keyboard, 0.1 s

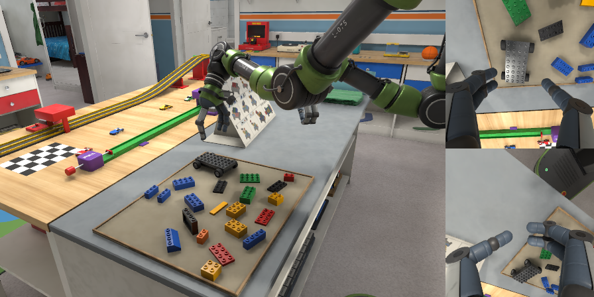R 267 383 1041, 0 100 0, 14 0 -99, 21, tips 0 -19 129, 12 18 130, -12 18 130. L -42 384 985, 0 100 1, -64 0 -77, 73, tips 0 46 146, 12 -45 147, -12 -45 147. Base. Camera 533, -1 41 91, 100 3 0

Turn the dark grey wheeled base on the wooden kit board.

R> f6 x1 L> f6
